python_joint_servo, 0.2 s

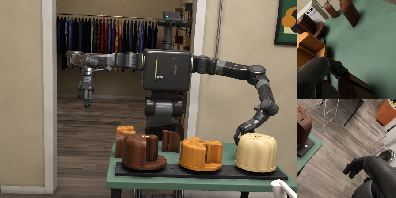R joints 100 89 -98 116 73 -60 32, 419 -418 263, 0 0 -100, 100 0 0, 70, tips 15 4 125, 24 89 126, 7 89 125, -9 40 66, -22 39 60. L joints 81 62 -107 72 135 -63 -97, 443 375 93, 0 0 -100, -6 100 0, 43, tips 15 -17 124, 24 -75 125, 6 -76 125, -9 -40 61, -21 -40 55. Torso joints 386. Base. Camera 2022 -219 623, -98 6 -20, 5 100 5
right.servo_j([1.741, 1.556, -1.703, 2.022, 1.267, -1.039, 0.553])
right.gripper.move(0.070)
right.move_thumb(0.015, 0.004, 0.125)
right.move_index(0.024, 0.089, 0.126)
right.move_middle(0.007, 0.089, 0.125)
right.move_ring(-0.009, 0.040, 0.066)
right.move_little(-0.022, 0.039, 0.060)
left.servo_j([1.412, 1.087, -1.864, 1.248, 2.362, -1.101, -1.686])
left.gripper.move(0.043)
left.move_thumb(0.015, -0.017, 0.124)
left.move_index(0.024, -0.075, 0.125)
left.move_middle(0.006, -0.076, 0.125)
left.move_ring(-0.009, -0.040, 0.061)
left.move_little(-0.021, -0.040, 0.055)
torso.move(0.386)
base.move(0.000, 0.000, 0.000)

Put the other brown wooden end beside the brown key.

right.move_ring(-0.010, 0.039, 0.065)
left.servo_j([1.414, 1.086, -1.863, 1.250, 2.361, -1.101, -1.682])
left.gripper.move(0.029)
left.move_thumb(0.019, -0.060, 0.108)
left.move_index(0.022, -0.052, 0.119)
left.move_middle(0.005, -0.053, 0.117)
left.move_ring(-0.010, -0.040, 0.058)
left.move_little(-0.021, -0.040, 0.053)
